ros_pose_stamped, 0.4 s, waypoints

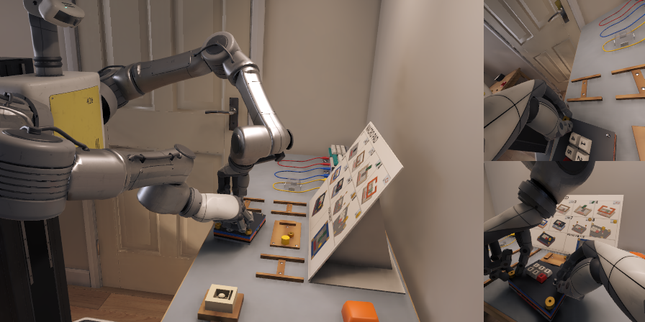R 550 -66 45, 16 57 -80, 97 7 24, 6, tips 17 41 134, 26 61 135, 7 63 136, -11 44 71. L 528 51 45, 0 -1 -100, 58 -81 1, 6, tips 17 -39 134, 25 -59 135, 6 -63 135, -11 -43 69. Base. Camera 708 -916 481, -16 94 -30, 98 18 2
right_pose: {position: {x: 0.5499, y: -0.0658, z: 0.0446}, orientation: {x: -0.620, y: -0.719, z: -0.283, w: 0.135}}
right_gripper: {position: 0.0056}
right_thumb: {thumb_x: 0.0169, thumb_y: 0.0406, thumb_z: 0.1339}
right_index: {index_x: 0.0260, index_y: 0.0615, index_z: 0.1354}
right_middle: {middle_x: 0.0070, middle_y: 0.0634, middle_z: 0.1357}
right_ring: {ring_x: -0.0107, ring_y: 0.0436, ring_z: 0.0710}
left_pose: {position: {x: 0.5277, y: 0.0511, z: 0.0446}, orientation: {x: 0.953, y: 0.304, z: -0.001, w: 0.004}}
left_gripper: {position: 0.0060}
left_thumb: {thumb_x: 0.0167, thumb_y: -0.0390, thumb_z: 0.1337}
left_index: {index_x: 0.0254, index_y: -0.0595, index_z: 0.1352}
left_middle: {middle_x: 0.0064, middle_y: -0.0628, middle_z: 0.1353}
left_ring: {ring_x: -0.0106, ring_y: -0.0434, ring_z: 0.0688}
base: {forward: 0.0000, left: 0.0000, turn_left: 0.000}

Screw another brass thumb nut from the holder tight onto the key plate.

right_pose: {position: {x: 0.5524, y: -0.0654, z: 0.0285}, orientation: {x: -0.623, y: -0.718, z: -0.278, w: 0.137}}
right_gripper: {position: 0.0385}
right_thumb: {thumb_x: 0.0127, thumb_y: 0.0170, thumb_z: 0.1374}
right_index: {index_x: 0.0261, index_y: 0.0617, index_z: 0.1355}
right_middle: {middle_x: 0.0060, middle_y: 0.0819, middle_z: 0.1417}
right_ring: {ring_x: -0.0106, ring_y: 0.0436, ring_z: 0.0711}
left_pose: {position: {x: 0.5279, y: 0.0497, z: 0.0436}, orientation: {x: 0.988, y: -0.153, z: -0.004, w: 0.004}}
left_gripper: {position: 0.0000}
left_thumb: {thumb_x: 0.0187, thumb_y: -0.0600, thumb_z: 0.1257}
left_index: {index_x: 0.0234, index_y: -0.0497, index_z: 0.1314}
left_middle: {middle_x: 0.0058, middle_y: -0.0508, middle_z: 0.1298}
left_ring: {ring_x: -0.0106, ring_y: -0.0435, ring_z: 0.0640}
base: {forward: 0.0001, left: 0.0001, turn_left: 0.001}
